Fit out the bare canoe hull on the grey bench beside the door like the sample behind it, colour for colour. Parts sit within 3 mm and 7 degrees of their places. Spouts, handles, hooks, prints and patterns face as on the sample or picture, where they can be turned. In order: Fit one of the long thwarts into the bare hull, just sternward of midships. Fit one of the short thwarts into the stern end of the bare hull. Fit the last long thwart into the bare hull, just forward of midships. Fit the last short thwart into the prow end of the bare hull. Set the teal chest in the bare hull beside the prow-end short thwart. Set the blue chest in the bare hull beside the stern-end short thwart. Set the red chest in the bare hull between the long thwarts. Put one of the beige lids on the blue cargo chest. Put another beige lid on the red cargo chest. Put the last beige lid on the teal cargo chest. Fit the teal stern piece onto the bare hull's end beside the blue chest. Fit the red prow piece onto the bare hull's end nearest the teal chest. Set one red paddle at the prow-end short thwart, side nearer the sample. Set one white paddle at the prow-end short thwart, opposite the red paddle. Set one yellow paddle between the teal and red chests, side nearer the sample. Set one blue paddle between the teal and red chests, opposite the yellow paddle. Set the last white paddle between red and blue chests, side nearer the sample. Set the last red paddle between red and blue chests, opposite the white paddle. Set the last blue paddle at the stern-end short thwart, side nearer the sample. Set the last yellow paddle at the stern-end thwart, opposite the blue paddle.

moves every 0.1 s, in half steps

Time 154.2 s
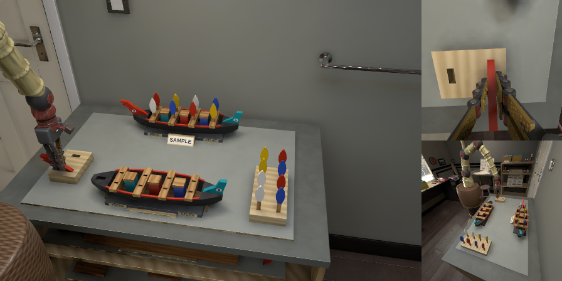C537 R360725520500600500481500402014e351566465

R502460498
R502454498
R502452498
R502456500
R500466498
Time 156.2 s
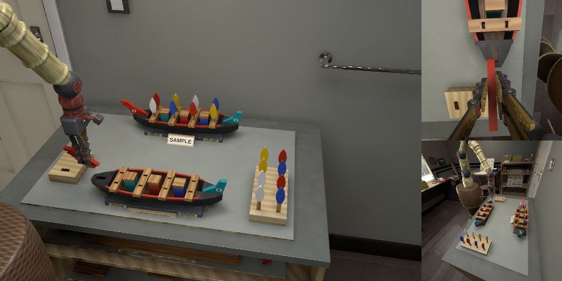C537 R394705502499600500481500402014e363553445

R551518470
R533524481
R514526490
R502522496
R498510498
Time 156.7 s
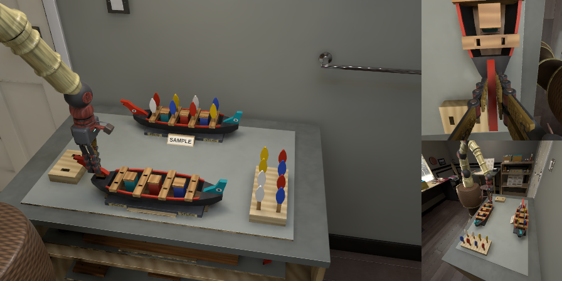C537 R400711499500600500481500402014e368557447

hold
hold
hold
hold
R498498500
R496498500
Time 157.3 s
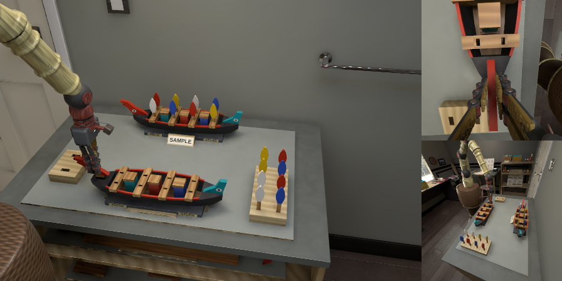C537 R400712499500600500481500402014e368557447

hold
hold
hold
hold
R498502496
R496506496
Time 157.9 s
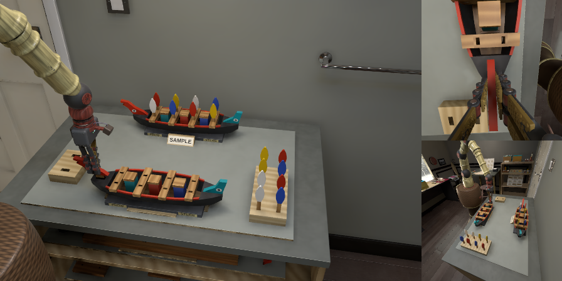C537 R400712499500600500481500402014e368557447

R498506496
R498506498
R498506498
R498508498
R498508498
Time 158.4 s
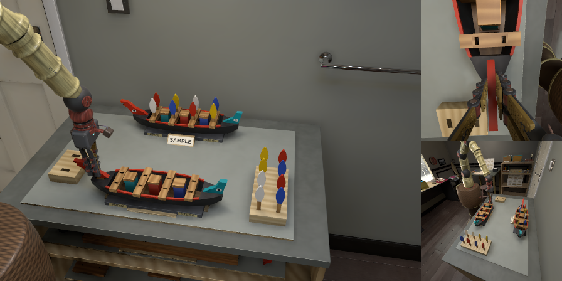C537 R399714498500600500481500402014e369558448

R498510498
R498510498
R498512498
R498512498
R498512498
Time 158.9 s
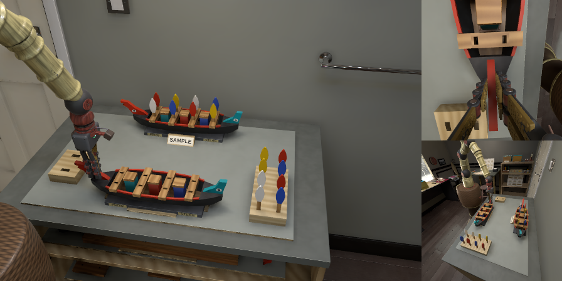C537 R400717499500600500481500402014e370560450

R498496498
hold
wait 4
R498496498500500500513
hold
hold
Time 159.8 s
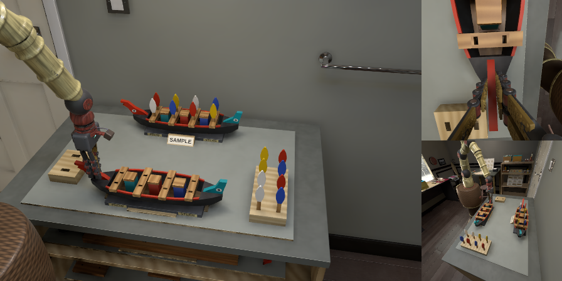C537 R399717499500600499481500402014e370560450

hold
hold
R498498498
hold
R500486498
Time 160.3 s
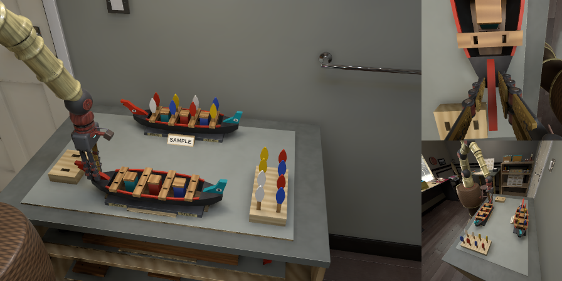C537 R399717498500600499481499402028e370560450

R500468498
R504444498
R510420498
R532416497
R560426498
